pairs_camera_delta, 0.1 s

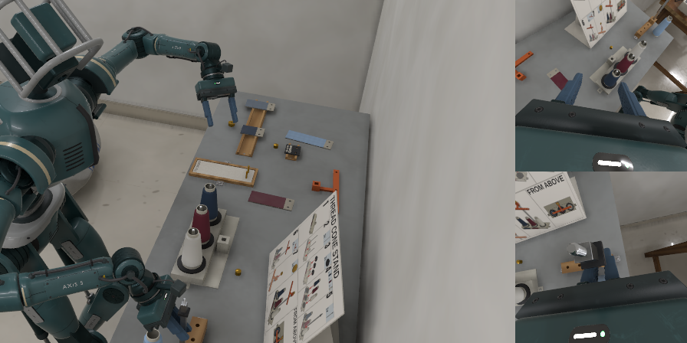R -159 346 1343, 49 75 45, -16 58 -80, 12. L -102 -150 1819, 22 97 -10, -92 17 -37, 66. Base. Camera 1283, 9 -79 -60

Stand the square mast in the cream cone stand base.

R: position x=+3 y=-25 z=-19 rotation rx=+0.0 ry=+0.1 rz=-0.2 grip=-12 | L: position x=+0 y=+0 z=+0 | base forward=+0 left=+0 turn_left=+0.0
